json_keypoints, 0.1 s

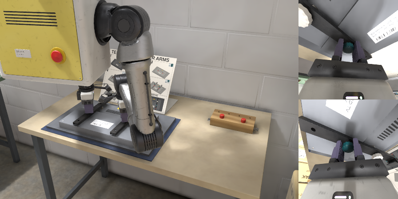R 292 -113 888, 0 0 -100, 90 43 0, 28. L 331 82 888, 0 0 -100, -93 -37 0, 28. Base. Camera -749 -486 1531, 87 22 -45, 24 -97 -1
{"right": {"points": [292.4, -113.1, 1008.0, 270.5, -123.6, 888.2, 313.5, -103.3, 887.9]}, "left": {"points": [331.1, 81.8, 1008.0, 309.1, 73.6, 887.9, 353.3, 91.0, 888.0]}, "base": [0.0, 0.0, 0.000]}

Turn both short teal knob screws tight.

{"right": {"points": [292.4, -113.3, 1008.1, 263.5, -126.7, 888.2, 320.3, -100.5, 887.9]}, "left": {"points": [331.2, 81.7, 1008.0, 302.5, 71.2, 887.9, 359.9, 93.2, 888.0]}, "base": [0.0, -0.2, 0.000]}
